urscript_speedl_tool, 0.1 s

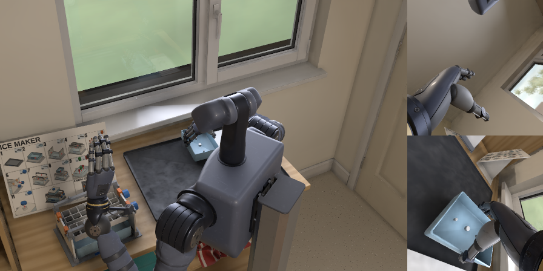R 28 1465 1729, -11 97 23, -91 0 -42, 96, tips 17 -22 118, 21 110 121, 4 108 125, -13 108 121, -28 102 104. L -272 944 1068, -36 -47 81, -49 83 26, 96, tips 15 12 123, 21 -106 124, 4 -106 125, -13 -107 122, -28 -104 102. Base. Camera 1532, 2 64 77, 100 -3 0

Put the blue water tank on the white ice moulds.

speedl(in_tool([0.035, 0.160, -0.166, -0.01, 0.02, -0.09]), a=5) # right
rq_move(0) # right
set_thumb([-0.012, -0.012, -0.010]) # right
set_index([0.000, 0.000, 0.000]) # right
set_middle([0.000, 0.000, 0.000]) # right
set_ring([0.000, 0.000, 0.000]) # right
set_little([0.000, 0.000, 0.000]) # right
speedl(in_tool([0.000, 0.000, 0.000, 0.00, 0.00, 0.00]), a=5) # left
rq_move(0) # left
set_thumb([0.000, 0.000, 0.000]) # left
set_index([0.000, 0.000, 0.000]) # left
set_middle([0.000, 0.000, 0.000]) # left
set_ring([0.000, 0.000, 0.000]) # left
set_little([0.000, 0.000, 0.000]) # left
set_base([0.000, 0.000, 0.00])
